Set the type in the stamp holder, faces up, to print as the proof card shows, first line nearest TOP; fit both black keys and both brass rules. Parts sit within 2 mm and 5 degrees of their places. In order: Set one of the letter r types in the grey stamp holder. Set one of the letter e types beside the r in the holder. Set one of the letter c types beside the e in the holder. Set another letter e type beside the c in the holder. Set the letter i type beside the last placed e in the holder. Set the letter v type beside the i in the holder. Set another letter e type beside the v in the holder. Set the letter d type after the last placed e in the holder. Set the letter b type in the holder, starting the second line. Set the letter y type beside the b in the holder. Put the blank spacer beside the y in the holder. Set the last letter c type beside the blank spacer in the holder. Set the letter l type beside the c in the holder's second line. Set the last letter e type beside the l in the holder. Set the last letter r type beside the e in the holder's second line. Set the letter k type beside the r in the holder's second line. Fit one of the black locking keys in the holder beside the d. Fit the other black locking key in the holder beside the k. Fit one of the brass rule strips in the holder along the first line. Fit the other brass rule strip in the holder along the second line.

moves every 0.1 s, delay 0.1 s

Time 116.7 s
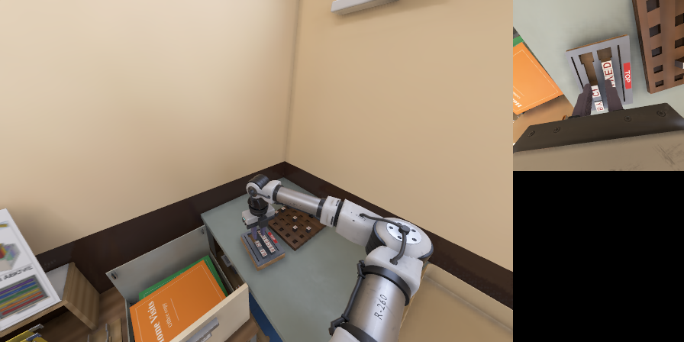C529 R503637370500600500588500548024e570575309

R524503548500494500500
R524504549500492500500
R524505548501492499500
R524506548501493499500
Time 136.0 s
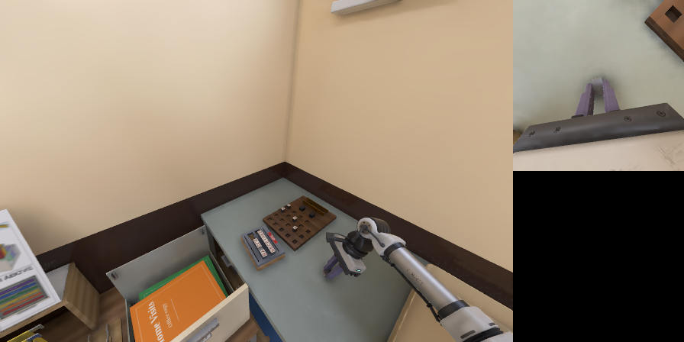C529 R563653339460592497493500600017e596598250

hold
hold
R500502500
R500504500
R500505500
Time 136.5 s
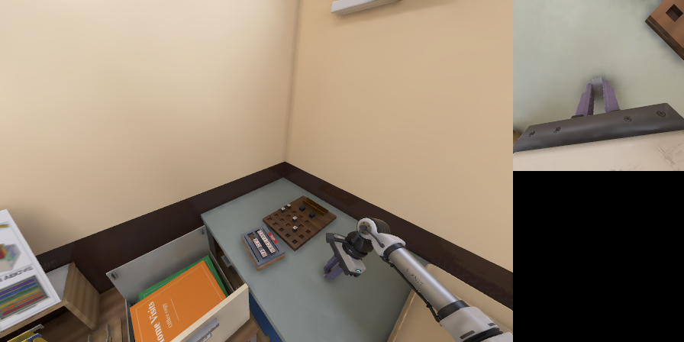C529 R563653339460592497493500600017e596599250

R500505500
R500500500
hold
hold
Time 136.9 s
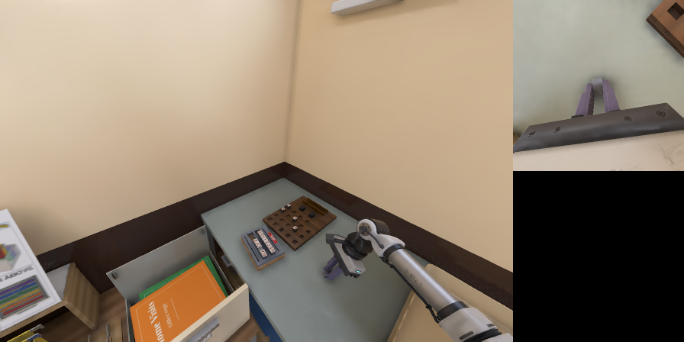C529 R563654339460592497493500600017e596599250

hold
hold
hold
R500500500500500500514
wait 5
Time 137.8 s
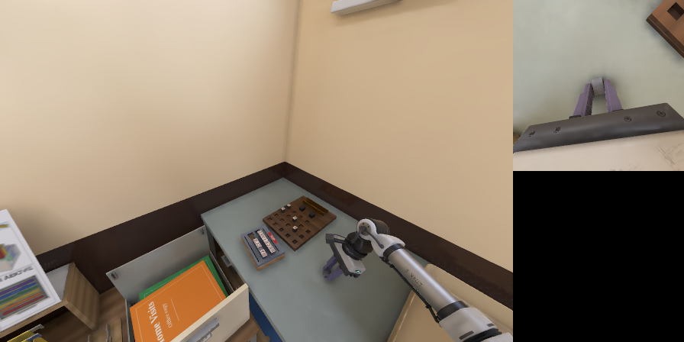C529 R563654339460592497493500600030e596599250

hold
R500499500500500496500
R500499500501500492500
R499498500501500487500
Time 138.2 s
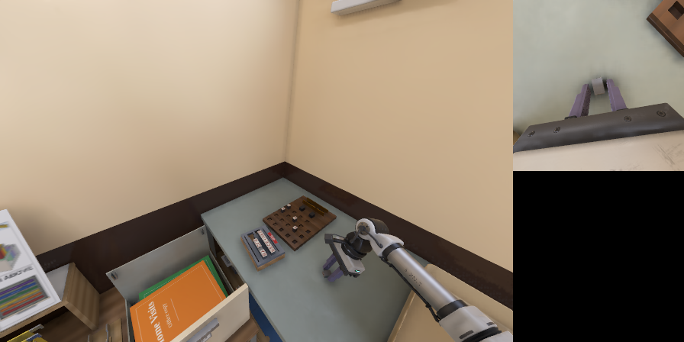C529 R563653339464593497493500600031e596598250

R500498500501500483500
R500497500501500481500
R500497500501500480500
R500498500501500480500
